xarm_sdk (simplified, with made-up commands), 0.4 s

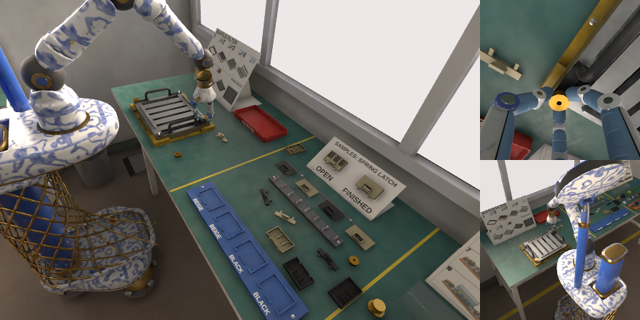R 563 -61 51, 1 0 -100, -11 99 0, 20, tips 0 -18 146, 15 9 145, -17 8 146. Base. Camera 148 -963 677, 42 63 -66, 85 -52 6
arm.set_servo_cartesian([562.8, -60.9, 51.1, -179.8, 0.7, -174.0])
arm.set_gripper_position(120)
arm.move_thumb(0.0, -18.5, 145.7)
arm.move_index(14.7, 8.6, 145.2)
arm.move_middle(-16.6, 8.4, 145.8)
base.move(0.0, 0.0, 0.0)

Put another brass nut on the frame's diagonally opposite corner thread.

arm.set_servo_cartesian([562.4, -59.5, 45.6, -180.1, 0.3, -192.5])
arm.set_gripper_position(33)
arm.move_thumb(0.0, -7.4, 140.7)
arm.move_index(0.7, 1.4, 137.7)
arm.move_middle(0.2, 0.2, 137.7)
base.move(-0.1, -0.1, 0.0)
